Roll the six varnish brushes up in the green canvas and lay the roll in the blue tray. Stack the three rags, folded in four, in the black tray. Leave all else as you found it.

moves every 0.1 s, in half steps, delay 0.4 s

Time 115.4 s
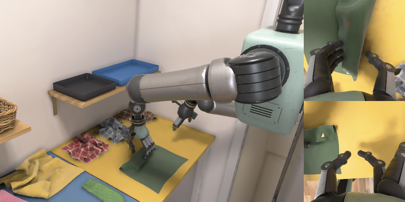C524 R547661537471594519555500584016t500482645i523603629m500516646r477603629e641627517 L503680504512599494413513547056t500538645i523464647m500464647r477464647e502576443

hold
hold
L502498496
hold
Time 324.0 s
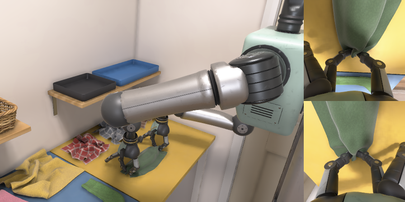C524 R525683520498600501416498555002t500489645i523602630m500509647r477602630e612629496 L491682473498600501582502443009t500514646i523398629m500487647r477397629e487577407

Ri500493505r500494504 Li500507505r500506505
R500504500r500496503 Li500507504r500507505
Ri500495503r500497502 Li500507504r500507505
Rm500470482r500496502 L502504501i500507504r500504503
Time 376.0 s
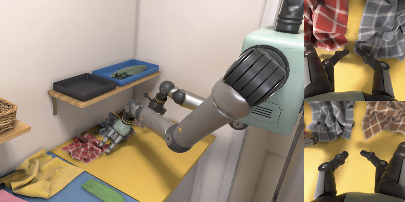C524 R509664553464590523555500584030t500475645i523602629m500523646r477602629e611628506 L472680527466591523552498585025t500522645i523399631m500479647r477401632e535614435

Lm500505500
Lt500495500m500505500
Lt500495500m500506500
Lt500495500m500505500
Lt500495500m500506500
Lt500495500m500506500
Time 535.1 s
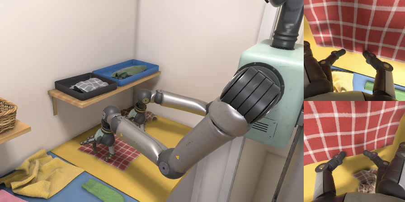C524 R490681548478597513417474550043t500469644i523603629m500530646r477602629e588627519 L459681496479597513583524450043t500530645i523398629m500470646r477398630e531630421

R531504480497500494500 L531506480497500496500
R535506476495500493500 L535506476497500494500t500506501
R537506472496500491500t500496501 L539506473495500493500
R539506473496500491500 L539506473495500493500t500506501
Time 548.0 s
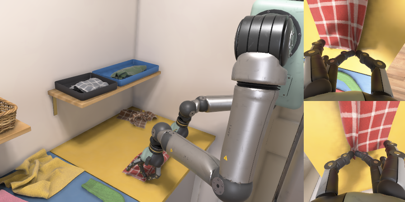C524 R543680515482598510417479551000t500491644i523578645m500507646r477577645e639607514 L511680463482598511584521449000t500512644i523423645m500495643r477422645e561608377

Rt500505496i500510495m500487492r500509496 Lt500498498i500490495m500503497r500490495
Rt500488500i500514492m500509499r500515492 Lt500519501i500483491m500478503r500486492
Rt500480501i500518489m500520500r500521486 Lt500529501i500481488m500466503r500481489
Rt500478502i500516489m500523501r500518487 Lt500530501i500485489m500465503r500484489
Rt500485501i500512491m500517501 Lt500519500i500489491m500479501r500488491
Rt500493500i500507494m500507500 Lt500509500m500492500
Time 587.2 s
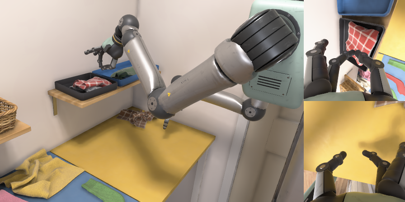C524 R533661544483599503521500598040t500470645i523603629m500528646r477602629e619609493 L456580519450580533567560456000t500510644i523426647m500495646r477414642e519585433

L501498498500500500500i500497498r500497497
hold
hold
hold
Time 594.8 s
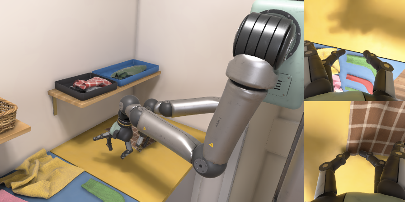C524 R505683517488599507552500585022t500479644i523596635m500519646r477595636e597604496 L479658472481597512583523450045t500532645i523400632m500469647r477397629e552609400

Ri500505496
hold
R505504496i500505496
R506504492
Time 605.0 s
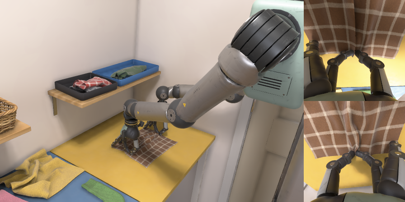C524 R527683556501600499424501565000t500493645i523586642m500510646r477587641e603601519 L490682509500600500577500436001t500510645i523413641m500492647r477410639e535592437

Ri500501499r500496502 Li500504502
Ri500502499 Lr500500499
Ri500501499 Lr500499499
Rr500498501 Lr500500499
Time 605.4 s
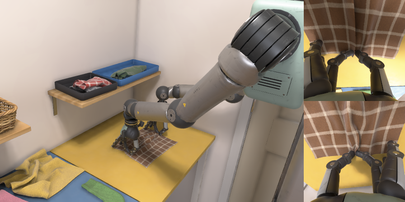C524 R527683556501600499424501565000t500493645i523583644m500510646r477582643e603601519 L490682509500600500577500436001t500510645i523419644m500492647r477411640e535592437

Lr500505503
Ri500498501r500499500
Ri500498501 Lr500506503
Ri500497501r500499500
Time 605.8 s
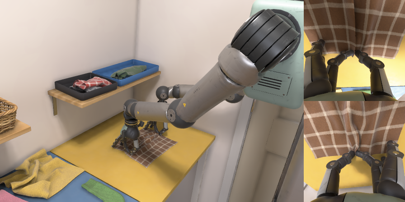C524 R527683556501600499424501565000t500493645i523583643m500510646r477579645e603601519 L490682509500600500577500436001t500510645i523422645m500492647r477412640e535592437

hold
Lr500503501
Ri500498501 L503506495r500503501e480490503
Le470484502
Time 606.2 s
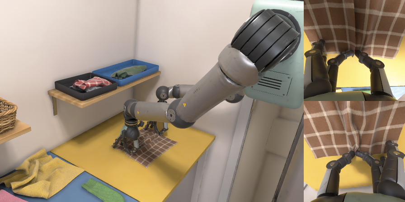C524 R527683556501600499424501565000t500493645i523580644m500510646r477578645e603601519 L490682509500600500577500436001t500510645i523422645m500492647r477419644e535592437

Le468480505
Le466476509
Le466472513
Le467468519
Le470464523
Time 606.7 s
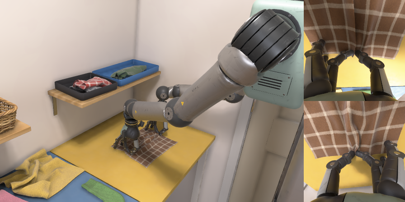C524 R527683556501600499424501565000t500493645i523578645m500510646r477577645e603601519 L490682509500600500576500436001t500510645i523422645m500492646r477422645e530589437

Le473460529
Le479456534
L502504492e487462534
R502502496 L502500492
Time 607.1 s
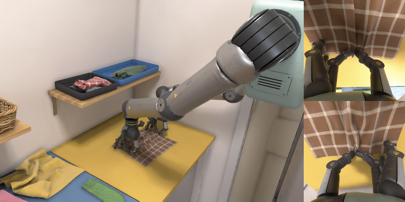C524 R527683556501600499424501565000t500493645i523578645m500510646r477577645e603601519 L490683509500600500576500435001t500510645i523422645m500492646r477422645e524583439

R502496496 L502496492
R502486496 L502488492
R503476495 L502478492501500498500
R501464494 L502466492
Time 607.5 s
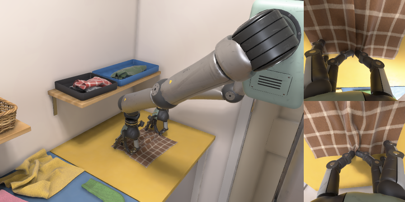C524 R527683556501600499424501565000t500493645i523578645m500510646r477577645e603601519 L490683509500600500576500436000t500510645i523422645m500492646r477422645e520577444

R501458494 L500458491503500499500
R497452494500498500500 L500450491504498497500
R495450493 L498448490504498497500
R495448493502500501500 L497448489505500496500
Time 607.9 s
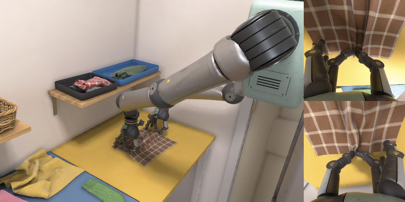C524 R527680556501600499424501565000t500493645i523578645m500510646r477577645e604602517 L490680508501600500576499436000t500510644i523422645m500492646r477422645e518579440

R497450489 L496450486505500496500
R494450486 L492450485504498497500
R489454483500498500500 L491454482504496497500
R487458482 L487456482505496498500e479490484
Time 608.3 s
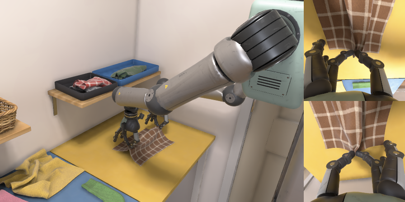C524 R526669555500600500423500564000t500493645i523578645m500510646r477577645e602603512 L490669507502600503577500436000t500510644i523422645m500492646r477422645e516581434

R486460479502500501500 L486458484505498498500e449464477
R486460479 L483460480506498497500e426442470
R485462476 L484462471505496496500e434446463
R483466473502500501500 L483466468505496496500e453464461
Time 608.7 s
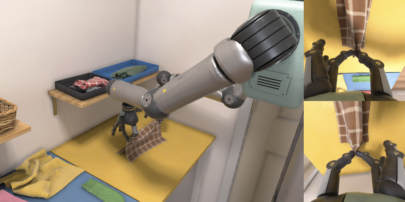C524 R524659552499600500423499564000t500493645i523578645m500510646r477577645e599603507 L488659504504600507578501438000t500510644i523422645m500492646r477422645e513582430

R480472469 L483472468506496497500e466478462
R484480471 L482478470506498497500e474482464
R482482475501500503500 L483484473506498497500e477480467
R486488479 L486490479e481484476
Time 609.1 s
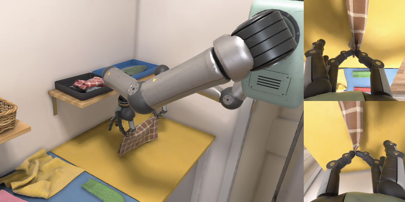C524 R521651548499600501423498564000t500493645i523578645m500510646r477577645e597602503 L484650499505599511580503440000t500510644i523422645m500492646r477422645e500572421

R493494487 L491492486503500499500e487488486
R497496494 L497494494501500498500
hold
hold
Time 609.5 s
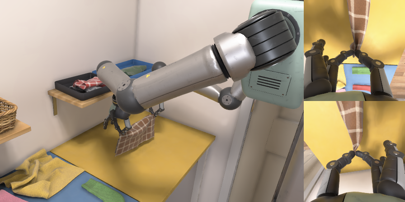C524 R516646542497600502423497564000t500493645i523578645m500510646r477577645e595602501 L480647493507599515581503441000t500510644i523422645m500492646r477422645e494569412

hold
hold
L504498497
R504500500
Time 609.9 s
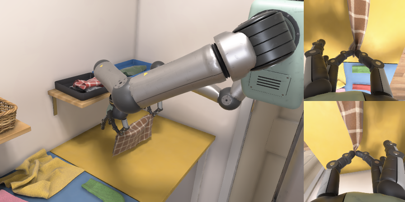C524 R515646540497600502423497564000t500493645i523578645m500510646r477577645e594602501 L479646492508598516581503442000t500510644i523422645m500492646r477422645e494568412

hold
hold
R503498499
hold
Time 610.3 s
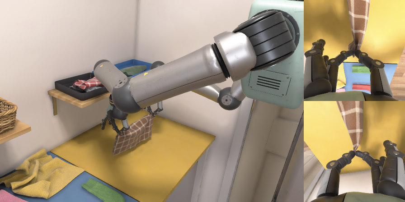C524 R515646540497600502423497564000t500493645i523578645m500510646r477577645e594602501 L479646492508598516581503441000t500510644i523422645m500492646r477422645e494568411

hold
hold
hold
R505502496 L506502497502500501500
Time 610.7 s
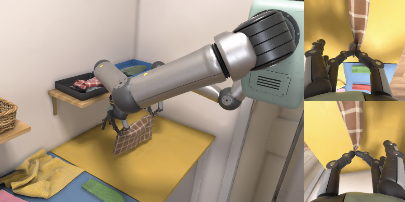C524 R516646541497600502423497564000t500493645i523578645m500510646r477577645e595602501 L479646492508598516581503442000t500510644i523422645m500492646r477422645e494568411

R508506493501500503500 L509506491e497498489
R514512487503500504500 L514512487503500504500e492494480
R517516482504500505500 L517516484504498505500e492496473
R521520482504500505500 L522522480504498505500e494500469
R524522481504500505500 L523522478504500505500
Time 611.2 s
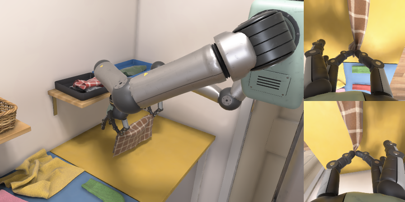C524 R516647540497600502423496564000t500493645i523578645m500510646r477577645e596602500 L480647491507598516581504442000t500510644i523422645m500492646r477422645e493568410

R525524482504500505500 L525522479504500505500
R526522480503500506500 L526522480504498505500
R529518479 L529518479502498505500
R529516479503500504500 L529514479502498505500
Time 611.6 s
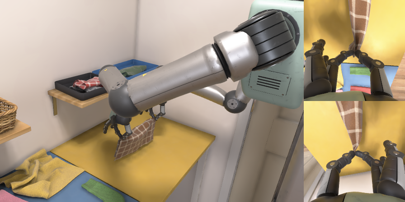C524 R520651536494600505423492564000t500493645i523578645m500510646r477577645e604606499 L483651488504598519581508442000t500510644i523422645m500492646r477422645e492569402

R527516478504500505500 L532516478504500505500
R529516479504500505500 L530516477504500505500
R529516479503500504500 L529516479504498505500
R528518481503500504500 L527518478503498504500
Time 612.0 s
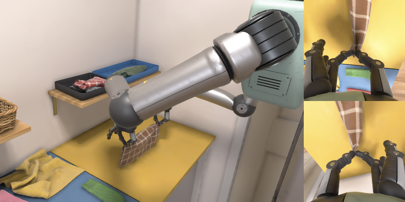C524 R525655532491599507424488563000t500493645i523578645m500509646r477577645e613608497 L489655483500598521581512443000t500510644i523422645m500492646r477422645e494572395

R528520481503500504500 L526520480503500504500
R527522483503500504500 L525522482503500504500
R525524482503500504500 L528524481503500504500
R523524483503500504500 L525522482503500504500
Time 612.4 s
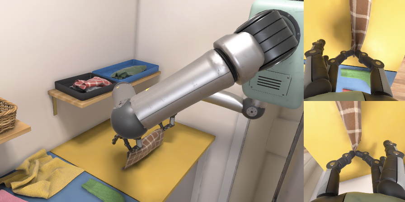C524 R531659527487599510424484563000t500493645i523578645m500509646r477577645e623609498 L495659479497597524582516445000t500510644i523422645m500492646r477422645e497576388

R525524484503500504500 L524524481503498504500
R524524485503500504500 L524526481
R522526484501500503500 L523526483501500503500
R519530485 L521528486
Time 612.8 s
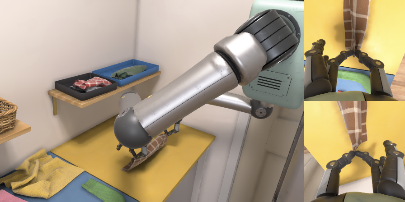C524 R536665523485598512424481563000t500493645i523578645m500509646r477577645e633609503 L500665475494597525581519445000t500510644i523422645m500492646r477422645e500578383

R518530487 L518530487
R517532489 L516532486
R515530488e505492525 L515530488501500498500
R515526490 L515526490
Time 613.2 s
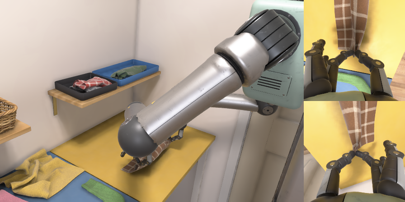C524 R541671520483598514425478562000t500493645i523578645m500509646r477577645e639608509 L505670471492596526581521445000t500510644i523422645m500492646r477422645e502581379

R510518494498500499500 L511518492
R507512495 L507512495500500500500
hold
R503502499 L503500499
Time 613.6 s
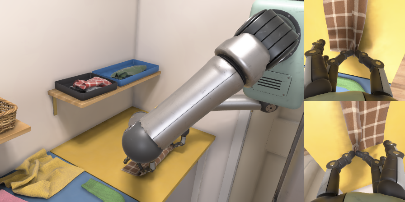C524 R544677517483598514425478562000t500494645i523578645m500509646r477577645e642606515 L508678469493596526581521445000t500510644i523422645m500492646r477422645e505583377

hold
hold
hold
Rt500519489i500501499m500471483r500502499 Lt500482491i500499499m500528484r500499500
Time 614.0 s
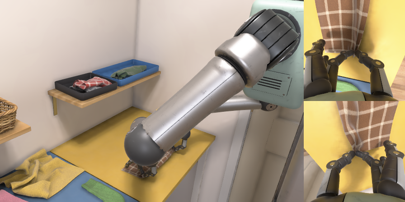C524 R546680516484598513425479563000t500493645i523578645m500509646r477577645e642606515 L509680468493596526581521445000t500510644i523422645m500492646r477422645e505583377

Rt500506495i500510495m500486492r500510495 Lt500498497i500490495m500509494r500491495
Rt500487499i500520488m500507499r500517490 Lt500521501i500486492m500482500r500483491
Rt500478500m500518500r500520487 Lt500531500i500482489m500468500r500478485
Rt500476500i500516489m500521501r500513491 Lt500533500i500485490m500465501r500485489
Rt500483500i500509492m500516501r500509493 Lt500521500i500488491m500478501
Rt500492500i500506495m500506500r500505496 Lt500510500i500493494m500491500r500493494
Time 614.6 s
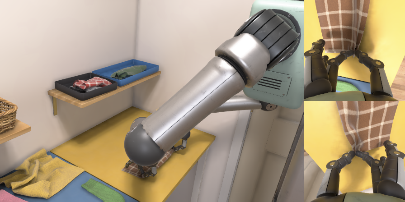C524 R546680516484598513425479563000t500492645i523582643m500509646r477582643e642606515 L509680468493596526581521445001t500510644i523418643m500492646r477418643e506583377

Rm500501500r500504497 Lt500503500m500498500
Li500497497
Rr500502499 Li500497498r500498498
hold
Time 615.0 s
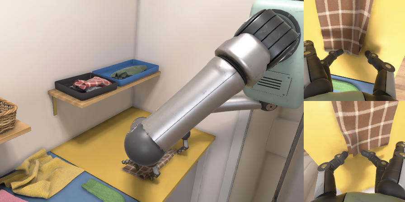C524 R546680516484598513425479563037t500472645i523600632m500527646r477598633e642606515 L509680468493596526581521445060t500539645i523401632m500461647r477403634e506583377

Li500497497
Le507508499
Le526522493
Le540534489
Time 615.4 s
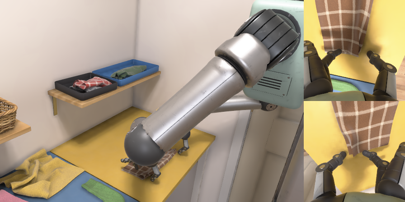C524 R546680516484598513425479563041t500470645i523603629m500528646r477603629e642606515 L509680468493596526581521445065t500542645i523399631m500460647r477397629e506583377

Le547538489
Le550538490
Le553536494
Le554534497
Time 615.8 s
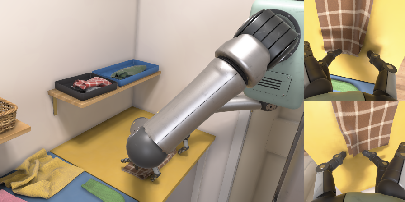C524 R546680516484598513425479563041t500470645i523603629m500528646r477603629e642606515 L509680468493596526581521445065t500542645i523398629m500460647r477397629e508585376

Le556532500
Le560532502
Le561530505
Le562530508
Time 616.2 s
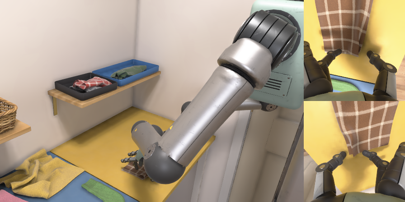C524 R546680516484598513425479563041t500470645i523603629m500528646r477603629e642606515 L509680468493596526581520445065t500542645i523397629m500460647r477397629e522595373

L501500498499500502500e561526512
Le562524515
Le561520517
L503498499e560518518
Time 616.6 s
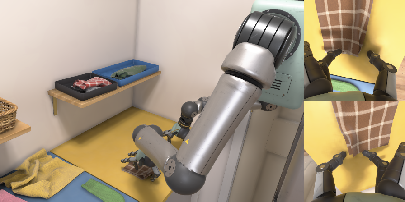C524 R546680516484598513425479563041t500470645i523603629m500528646r477603629e642606515 L509680468494596527581520445065t500542645i523397629m500460647r477397629e535602374

Le557516521
R503494499 L501494498
R503488499 L501488498
R503478499 L502478496
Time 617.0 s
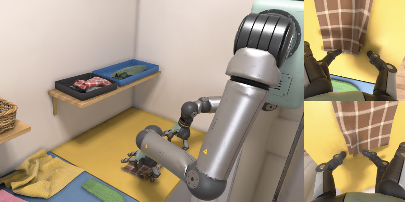C524 R546680516484598513425479563041t500470645i523603629m500528646r477603629e642606515 L509680468493596526581520445065t500542645i523397629m500460647r477397629e549607377

R504468500 L502468496500498500500
R506466506 L502466501498490499500
R505468512 L502468508496484498500
R507474517 L504476514496478495500
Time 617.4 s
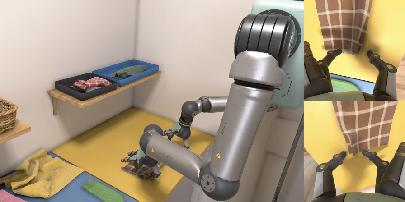C524 R546678517484598513425479563041t500470645i523603629m500528646r477603629e642607513 L509678468493596526581521445065t500542645i523397629m500460647r477397629e554608379

R506478523 L504480518494470494500
R505482525 L503484520493466496500
R505482525 L502484522495466497500
R505480525 L500484521495466497500
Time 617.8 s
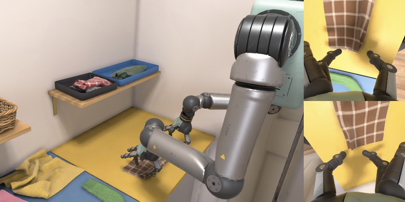C524 R547672518484598513425479563041t500470645i523603629m500528646r477603629e644608507 L509671469492597524586519452065t500542645i523397629m500460647r477397629e559609384

R505480525 L503482520494466494500
R503482524 L503486520494466494500
R502486522 L502488522496466495500
R500488521 L503492520497466496500
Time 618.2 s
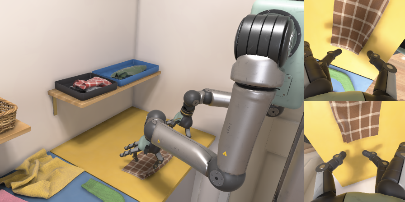C524 R547668524484598513425479563041t500470645i523603629m500528646r477603629e642609502 L509668473490598518596514474065t500542645i523397629m500460647r477397629e561610391

R500490518 L506498519497466496500
R497492514 L506502519499468497500
R498494512 L505502521500466496500
R498494512 L506502519500466496500
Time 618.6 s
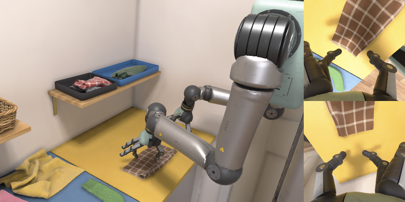C524 R548664530483598513425479563041t500470645i523603629m500528646r477603629e640609498 L510665478490599511600510500065t500542645i523397629m500460647r477397629e560610397

R497494514 L505500521500466496500
R497494514 L505502521500466496500
R498494512 L505502521502466496500
R498492512500502500500 L506502519502466496500
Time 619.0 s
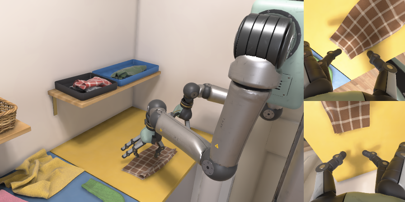C524 R547663533484598513425479563041t500470645i523603629m500528646r477603629e637610497 L511666482491599508596506526065t500542645i523397629m500460647r477397629e558609400

R497492514 L506502519500466496500
R495494513 L506504519500466496500
R498494512 L505502521500468496500
R498494512 L505504521500468496500
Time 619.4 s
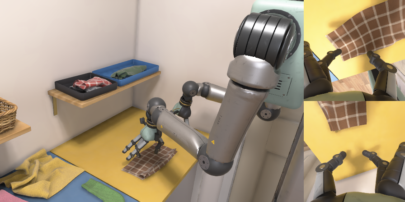C524 R546662537484598513425479563041t500470645i523603629m500528646r477603629e635610497 L511667487493600506587503550065t500542645i523397629m500460647r477397629e557609404

R495494513 L506504519499470497500
R493492514 L505508516501476498500
R491492513 L503510515501482498500
R491494513 L502512513500488500500
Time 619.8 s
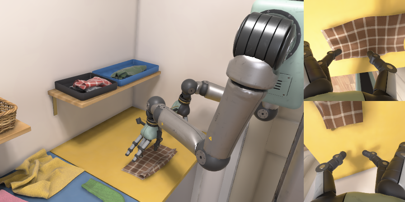C524 R545661540484598513425479563041t500470645i523603629m500528646r477603629e632610496 L512668492495600504571500570065t500542645i523397629m500460647r477397629e556608409

R489494512 L502512513500492500500
R490494510 L502510508500494500500
R494496506 L503506506502496501500
R499496502
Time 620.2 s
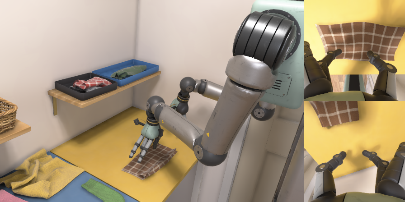C524 R543660544484598513425479563041t500470645i523603629m500528646r477603629e628610497 L513670496496600504558499581065t500542645i523397629m500460647r477397629e555607413

hold
hold
hold
hold
